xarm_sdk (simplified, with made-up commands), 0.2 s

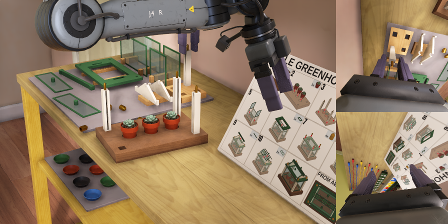R 405 -304 261, 32 -22 -92, 56 83 0, 94. L 371 352 154, 0 0 -100, -94 -35 0, 34. Base. Camera -17 -1251 688, 18 89 -42, 98 -20 0
right.set_servo_cartesian([405.5, -303.7, 261.5, 180.0, 22.5, 145.7])
right.set_gripper_position(850)
left.set_servo_cartesian([370.7, 351.7, 154.4, -180.0, 0.2, -69.5])
left.set_gripper_position(309)
base.move(0.0, 0.0, 0.0)

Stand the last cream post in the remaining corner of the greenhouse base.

right.set_servo_cartesian([405.5, -303.8, 261.5, 180.0, 22.5, 145.7])
left.set_servo_cartesian([369.4, 353.3, 143.6, -180.1, 0.1, -69.5])
